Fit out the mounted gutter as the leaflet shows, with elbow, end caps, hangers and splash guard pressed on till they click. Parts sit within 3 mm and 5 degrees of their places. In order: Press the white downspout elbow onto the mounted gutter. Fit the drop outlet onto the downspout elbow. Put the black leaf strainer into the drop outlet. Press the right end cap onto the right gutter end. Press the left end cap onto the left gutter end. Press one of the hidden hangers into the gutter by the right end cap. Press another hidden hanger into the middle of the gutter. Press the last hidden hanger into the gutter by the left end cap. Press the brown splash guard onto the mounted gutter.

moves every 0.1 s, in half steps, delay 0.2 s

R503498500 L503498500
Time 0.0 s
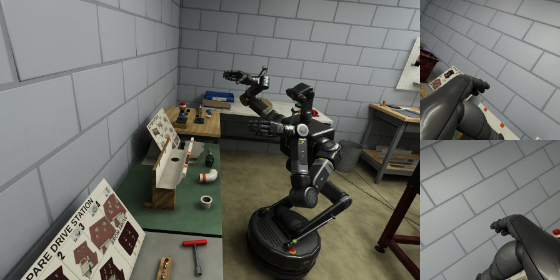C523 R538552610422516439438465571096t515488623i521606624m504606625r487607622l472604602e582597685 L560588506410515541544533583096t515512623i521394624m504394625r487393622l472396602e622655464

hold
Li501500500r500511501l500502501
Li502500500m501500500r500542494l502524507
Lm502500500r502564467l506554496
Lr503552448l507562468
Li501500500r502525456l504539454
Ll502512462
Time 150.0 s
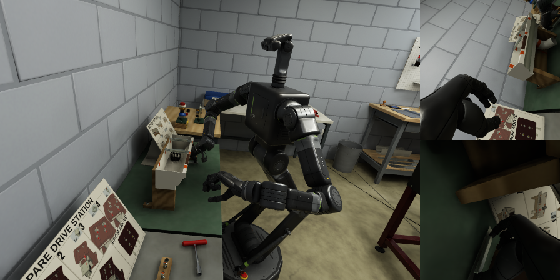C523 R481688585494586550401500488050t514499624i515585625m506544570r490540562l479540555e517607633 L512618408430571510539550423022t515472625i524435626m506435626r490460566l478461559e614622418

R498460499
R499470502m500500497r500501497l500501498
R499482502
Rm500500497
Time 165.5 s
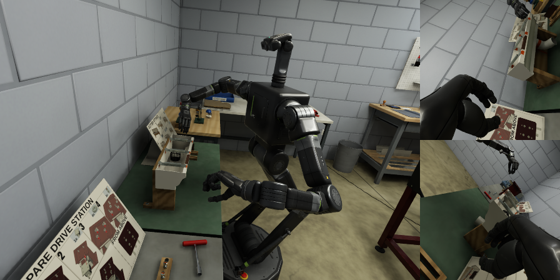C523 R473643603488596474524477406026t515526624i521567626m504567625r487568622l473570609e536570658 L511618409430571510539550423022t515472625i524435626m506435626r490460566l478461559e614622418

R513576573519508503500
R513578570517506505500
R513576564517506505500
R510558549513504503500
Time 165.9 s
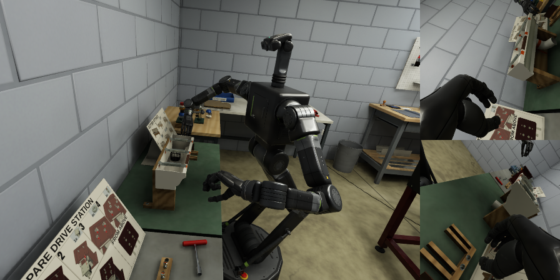C523 R476659619486598487517489402026t515526624i521567626m504567625r487568622l473570609e537570658 L511618409430571510539550423022t515472625i524435626m506435626r490460566l478461559e614622418

R506536532510504504500
R502518515
R500506503503500500500
hold
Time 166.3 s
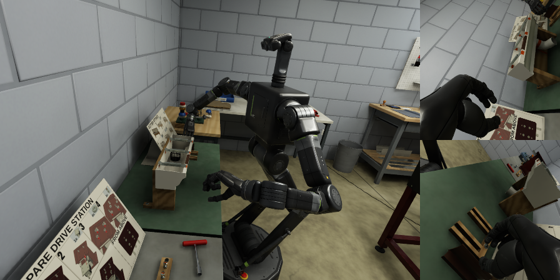C523 R478671631482598496514499401026t515526624i521567626m504567625r487568622l473570609e536573658 L511618409430571510539550423022t515472625i524435626m506435626r490460566l478461559e614622418

hold
hold
hold
hold
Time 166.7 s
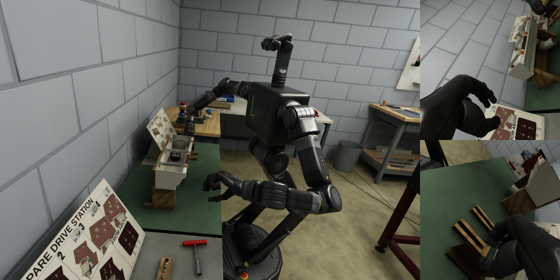C523 R478672631482598498514500401026t515526624i521567626m504567625r487568622l473570609e536574658 L511618409430571510539550423022t515472625i524435626m506435626r490460566l478461559e614622418

R497498497
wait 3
R496510505
R492524512500502500500
R488542516
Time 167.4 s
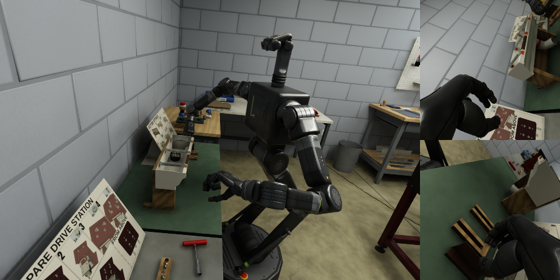C523 R478672631482598498514500401026t515526624i521567626m504567625r487568622l473570609e536574658 L511618409430571510539550423022t515472625i524435626m506435626r490460566l478461559e614622418

R490550515500504500500e481538486
R494550510
R496540507
R499528504
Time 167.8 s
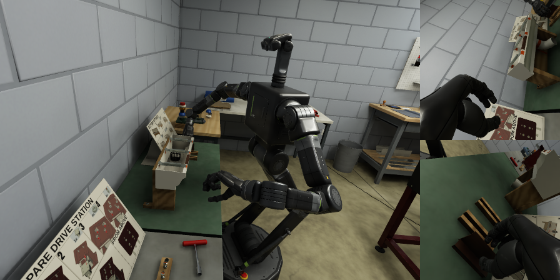C523 R476681635483598498512500401026t515526624i521567626m504567625r487568622l473570609e533580655 L511618409430571510539550423022t515472625i524435626m506435626r490460566l478461559e614622418

R499514502
R500506500
hold
hold
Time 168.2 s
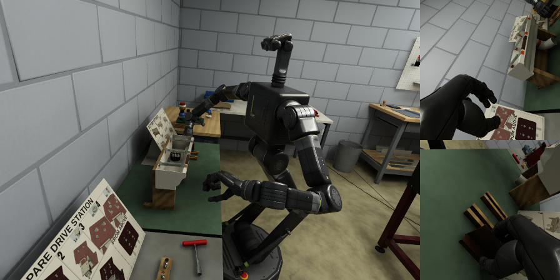C523 R476687635482598498512500401026t515526624i521567626m504567625r487568622l473570609e531585653 L511618409430571510539550423022t515472625i524435626m506435626r490460566l478461559e614622418

Rt500503500i500496500m500498500r500497500l500497500
Rt500505500i500494500m500495500r500495500l500495500
Rt500505500i500494500r500495500l500495500
Rt500505500i500494500m500495500r500495500l500495500
Rt500504500i500494500m500495500r500495500l500495500
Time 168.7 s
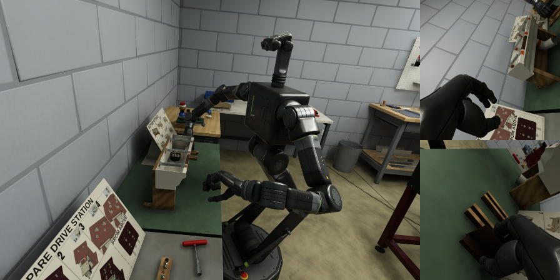C523 R476687635482598498512500401021t515529624i521564626m504565625r487566622l472567609e531586653 L511618409430571510539550423022t515472625i524435626m506435626r490460566l478461559e614622418

Rt500504500i500494500m500495500r500495500l500495500
Rt500505500i500493500m500495500r500495500l500495500
Rt500505500i500493500m500495500r500495500l500495500
Rt499500500i500498499m500495500r500495500l500495500
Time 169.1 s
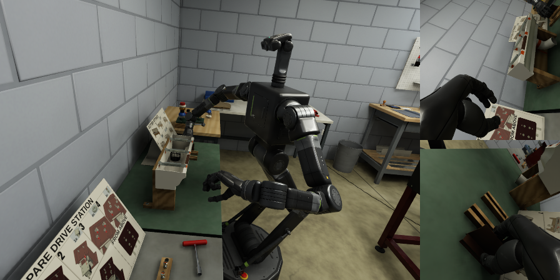C523 R476687635482598498512500401009t515534625i521557626m504559625r487559622l472561609e531586653 L511618409430571510539550423022t515472625i524435626m506435626r490460566l478461559e614622418

Ri500499498m500495500r500495500l500495500
R498500499t500508498i500493498m500500499r500493500l500493500
Rt501512497i500492497m500500499r500494500
Rt501512496i499491497
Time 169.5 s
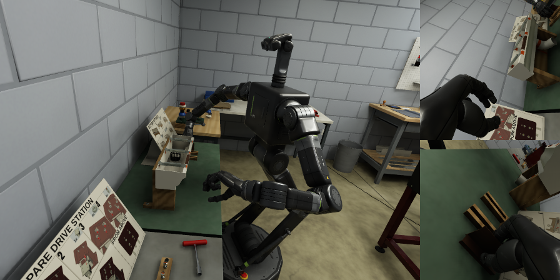C523 R476687635482598498512500401004t515534625i521553627m504553625r487553622l472555609e532585653 L512618408430571510539550423022t515472625i524435626m506435626r490460566l478461559e614622418

R498494499t501510497i499492497r500498499
R500486500t501511496i499492497m500499499r501497499
R500470500t501512496i499491497
R500458497t501513495i499490496
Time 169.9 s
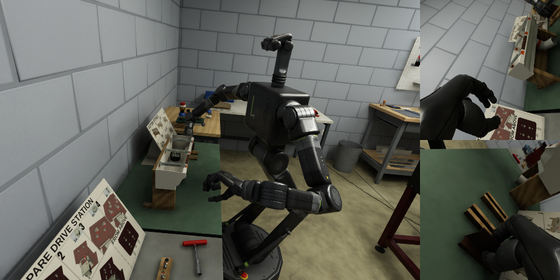C523 R476686635482598498512500401000t515538624i521551626m504553624r487549622l472549609e532585653 L511618409430571510539550423022t515472625i524435626m506435626r490460566l478461559e614622418

R498460499t501514495m500499500
R500470500t502515495i498489496
R500484500t502517494m500499500r500497498
hold
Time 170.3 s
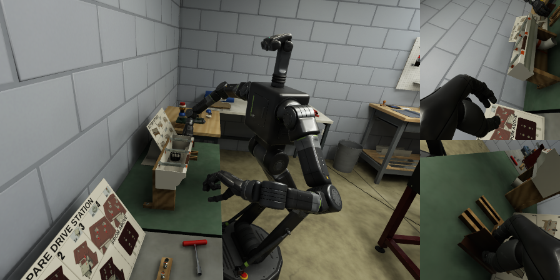C523 R476680635482598498512500401000t515538624i522551626m504552624r488548622l472549609e533580656 L511618409430571510539550423022t515472625i524435626m506435626r490460566l478461559e614622418

R498498499t502518493i499486494m500498499
Rt502519492
Rt502516494i500487495
R497492495498498499500m500499500
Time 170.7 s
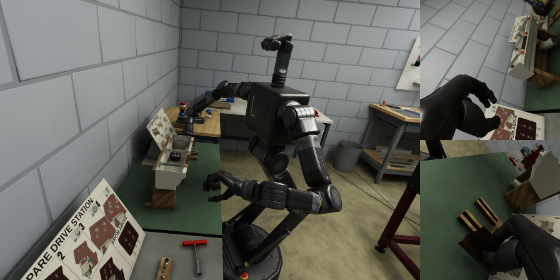C523 R476678635482598498512500401000t515539624i520551626m504551624r487548621l472549609e534579656 L511618409430571510539550423022t515472625i524435626m506435626r490460566l478461559e614622418

R493482486497498497500
R488462471491496498500t501517494i497488496
R482440454487494497500
R478424440484490497500
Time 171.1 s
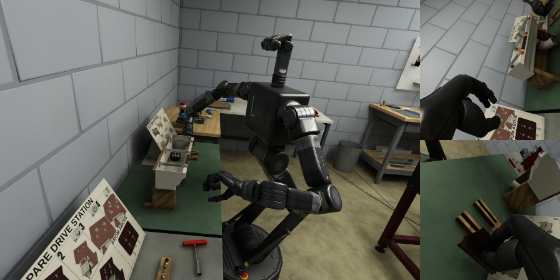C523 R475676634483599496513499401000t515538624i523550626m504551624r487548622l472549609e534579656 L511618409430571510539550423022t515472625i524435626m506435626r490460566l478461559e614622418

R477414432481488497500
R480412429479488497500t501514495i500491497m500501500
R486414429479488497500
R490416427480486498500m500500499
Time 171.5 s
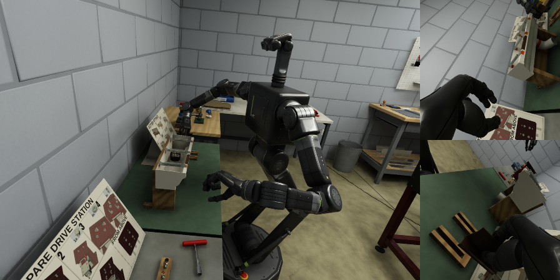C523 R471662623486598485519488403000t515539624i520550626m504551624r487548622l472549609e534576656 L511618409430571510539550423022t515472625i524435626m506435626r490460566l478461559e614622418

R497418425482486500500m500499500
R502422422483486501500t501515494i499490496
R509422420482484503500t501514495
R515424417483482504500
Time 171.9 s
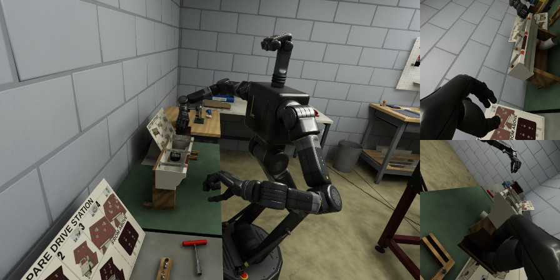C523 R470644607489595470528474408000t515538624i522551626m504551623r487548622l472549609e533574656 L511618409430571510539550423022t515472625i524435626m506435626r490460566l478461559e614622418

R520428417485480505500
R524434415486478507500t501515495
R528440413488478508500e483500493
R534444410489476509500
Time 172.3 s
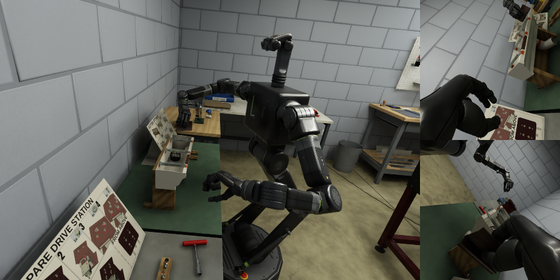C523 R473629590491590458540465415000t515539624i523551626m504551624r487548622l472549609e532573656 L511618409430571510539550423022t515472625i524435626m506435626r490460566l478461559e614622418

R539448407492474509500
R542456404495472512500
R541464402497472513500
R542472401501468514500
